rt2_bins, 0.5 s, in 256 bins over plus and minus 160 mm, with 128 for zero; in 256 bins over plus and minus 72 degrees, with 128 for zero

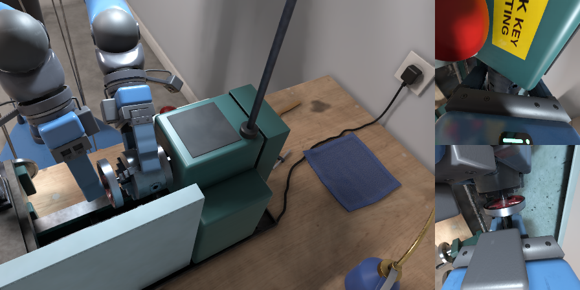R 748 -9 202, 53 14 -84, 85 0 53, 22. L 744 77 199, 82 -14 -56, 57 0 82, 81. Camera 1053 -46 682, -48 41 -78, 50 85 14

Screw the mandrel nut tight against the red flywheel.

0 126 127 126 123 69 121 195 128 128 128 128 128 128 60
